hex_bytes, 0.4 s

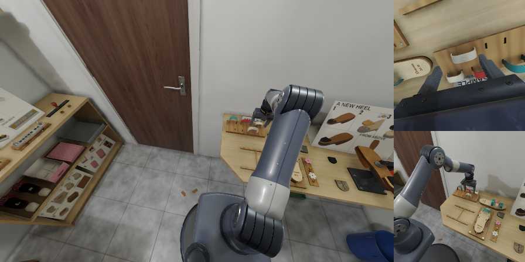R 401 654 556, 1 100 -1, -98 1 18, 80. Base. Camera 760, 0 79 61, 100 0 0

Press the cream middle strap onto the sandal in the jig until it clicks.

7D584388F800800800458800800800
